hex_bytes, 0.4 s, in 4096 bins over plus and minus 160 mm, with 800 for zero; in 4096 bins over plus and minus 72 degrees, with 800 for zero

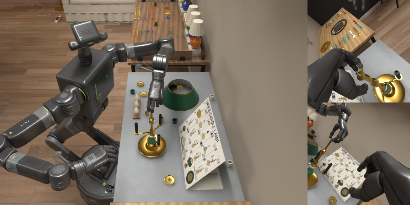R -174 857 581, 52 76 39, 61 -65 46, 28, tips 15 17 124, 15 76 126, 7 44 74, -10 41 66, -21 39 59. L -13 859 885, -7 100 0, 13 1 99, 40, tips 16 -19 124, 24 -74 125, 6 -74 125, -10 -40 66, -21 -39 59. Base. Camera 1197, 0 69 73, 100 0 0

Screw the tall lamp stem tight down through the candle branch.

800800800800800800B748008008008008008008008008008008008008008008007D28088C38209F177B95D800800800800800800800800800800800800800800800800800800
